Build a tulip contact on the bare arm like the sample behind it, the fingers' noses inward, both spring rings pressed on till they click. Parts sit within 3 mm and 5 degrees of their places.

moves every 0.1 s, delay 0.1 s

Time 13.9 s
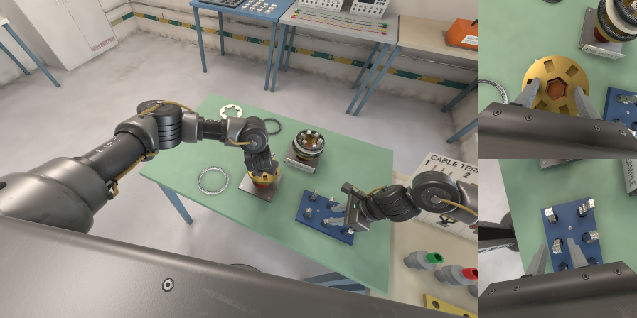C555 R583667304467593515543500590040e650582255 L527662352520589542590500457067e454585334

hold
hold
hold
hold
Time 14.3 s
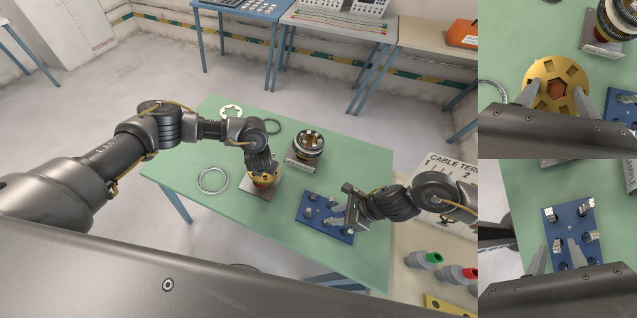C555 R583667304467593515543500590040e650582255 L527662352520589542590500457067e453585334

L499496498
hold
hold
hold
hold
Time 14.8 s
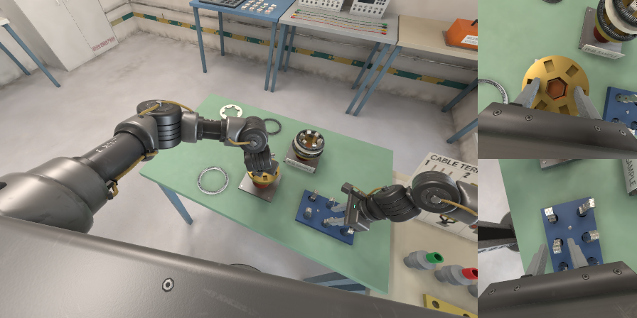C555 R583667304467593515543500590040e650582255 L527662352520589542590500457067e453585334

L499499498
L499501497
L499503498500501499500
L500503499
L499503499500500500500
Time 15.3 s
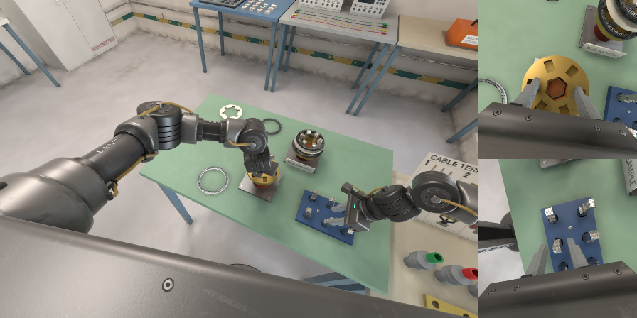C555 R583667304467593515543500590040e650582255 L527663351520589541590500456067e453586334

L500502499
L500502499
L500502499
L499503498
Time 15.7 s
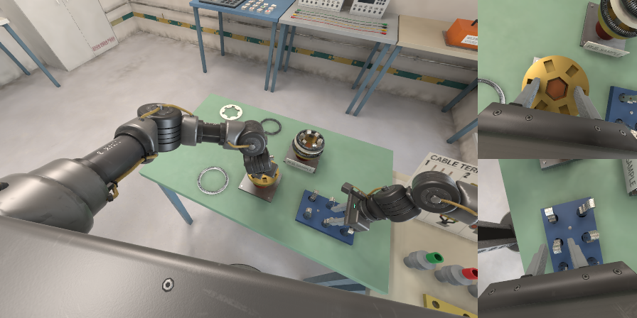C555 R583667304467593515543500590040e650582255 L527666351520589541590500456067e453587333

L500503499
L500503499
L500503499
L499503499
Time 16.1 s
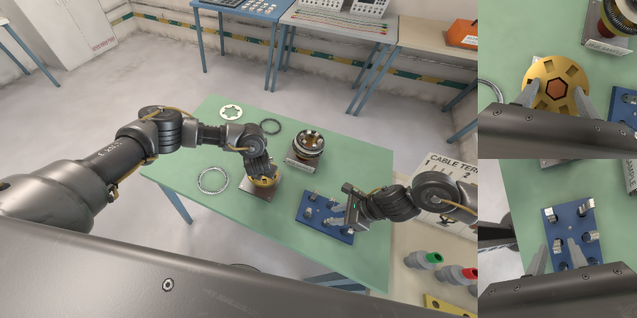C555 R583667304467593515543500590040e650582255 L527668351520589541590500456067e453588333

L499502499
L500500499
hold
hold
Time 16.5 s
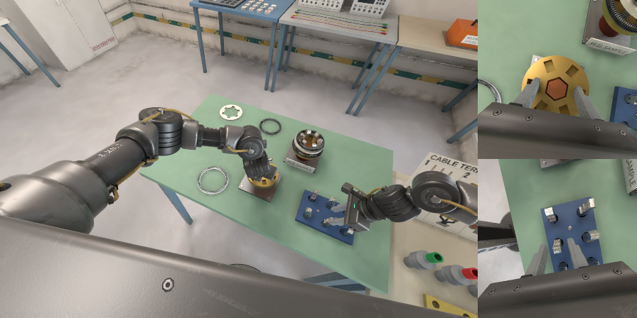C555 R583667304467593515543500590040e650582256 L527670352520589542590500456067e453589332

hold
L500497499500500500500
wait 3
L500500500500500500510
L500500500500500500509
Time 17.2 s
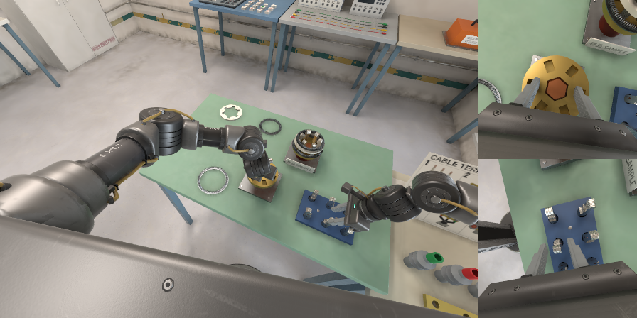C555 R583667304467593515543500590040e650582255 L527670351520589542590500456067e453589332

hold
hold
hold
hold
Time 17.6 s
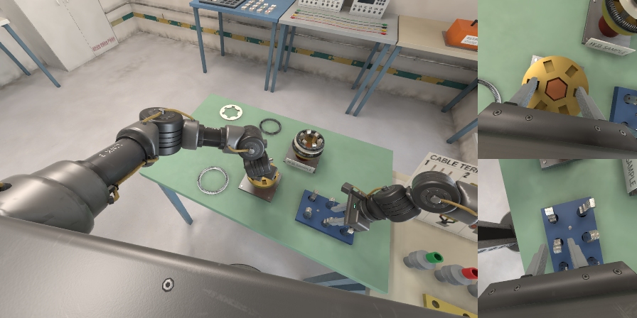C555 R583667304467593515543500590040e650582256 L527670352520589542590500456076e453589333

hold
hold
R500505498500500499497 L499492499
R500512496500500499493 L495484499
R499516496 L481480500
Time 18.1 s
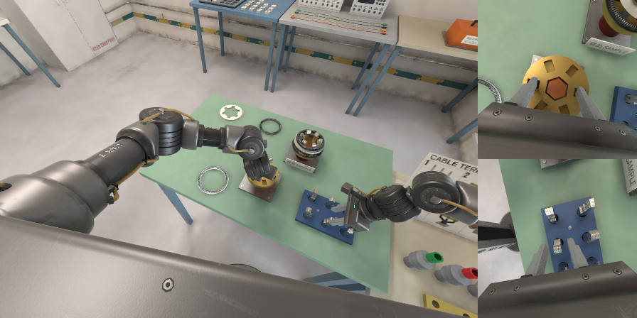C555 R583667304468593515543500590037e650582256 L527669351520589541590500456076e453589333

R499518498500500500497 L465481499499499501503
R499516500 L452485499499498502500
R499513500500500500470 L446489499499498503505
R500507500 L443494499499498503500e457485505
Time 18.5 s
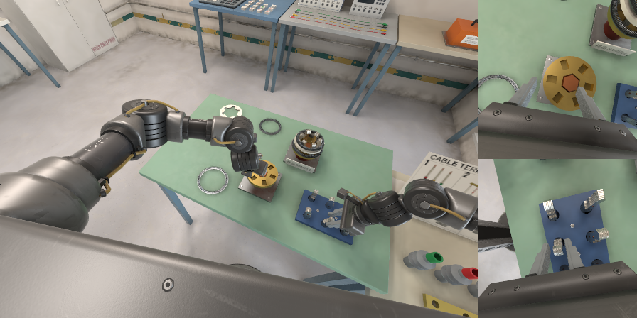C555 R583675303468593515543500590030e649586255 L514661351519589541590501457079e442585336

L443497499499498503500e456481504
R501503499 L443500499500497502500e453485499
L443502499500498502503
L443504499499498503500
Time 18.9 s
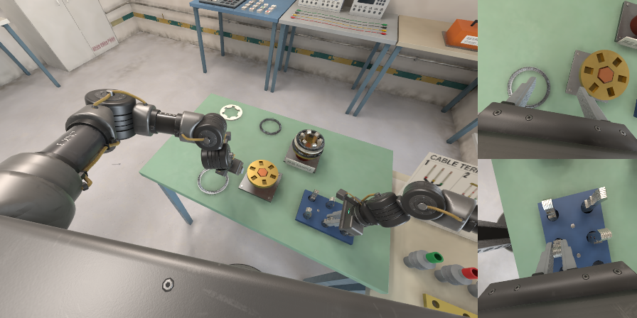C555 R583676304467593516543500590015e649587255 L492660351514590541592504460081e424579337

L444507499499498503500
L450510499499498502500
L457514499499498502500
L473516499
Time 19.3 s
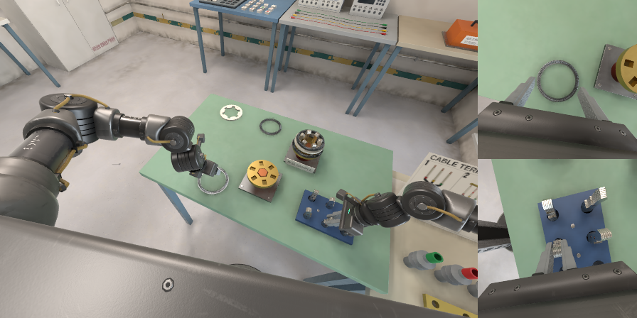C555 R583676304468593516543500590015e649587255 L469662350510591541593506463084e404578331

L487515500
L496510500
hold
hold
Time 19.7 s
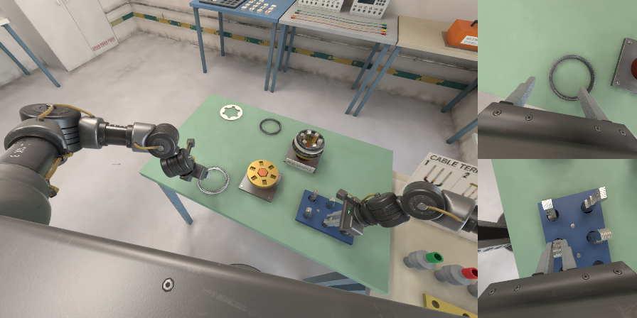C555 R583676304468593516543500590015e649587255 L461668350509591541593507464084e396581326

hold
hold
L501500501
L502500501
L502500501
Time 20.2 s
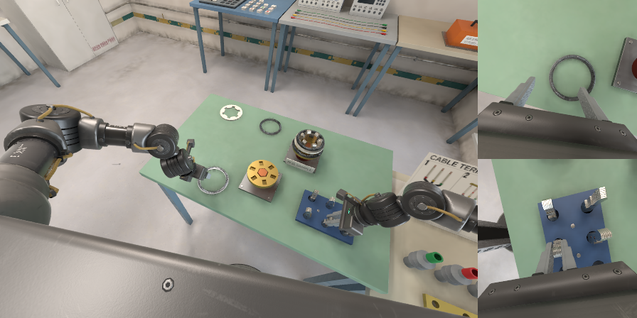C555 R583676304467593516543500590015e649587255 L461668350509591541593507464084e396581326

hold
hold
hold
R500492499
R500480499
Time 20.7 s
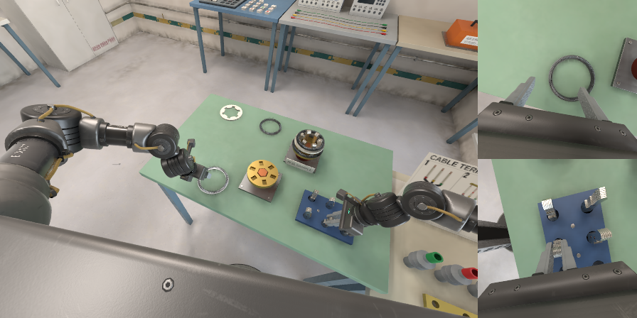C555 R583676303468593515543500590015e649587255 L462668350509591541593507464084e396581326

R500467501501501500500
R497461504500502500500
R486462513500507500500
R475466524500512500500
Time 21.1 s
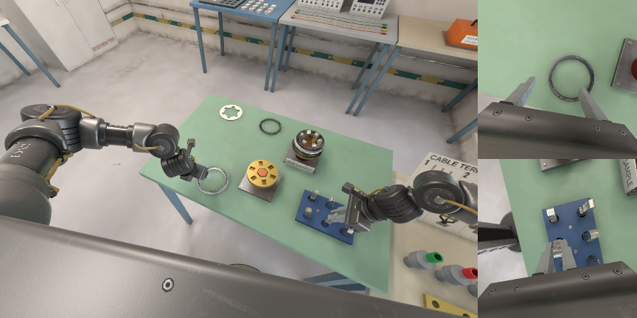C555 R582663304468593516545500589015e650581255 L461668350509591541593507464084e396581326

R467474534500516500500
R463480539500518500500
R461485540500520500500
R461487538500520500500e463499551
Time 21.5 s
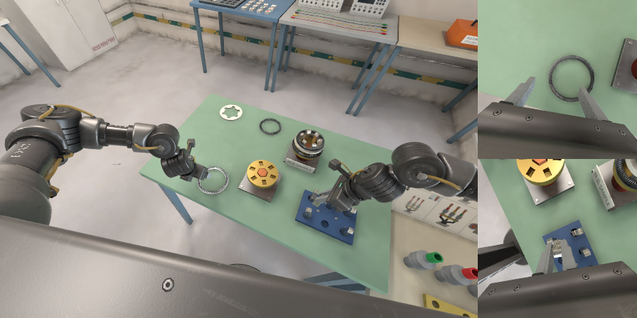C555 R567652320474593524567500574015e639581276 L461668350509591541593507464084e396581326

R462490538500520500500e459497549
R462492538500520500500e456490548
R462494538500519500500e454484546
R462495538500519500500e451478544
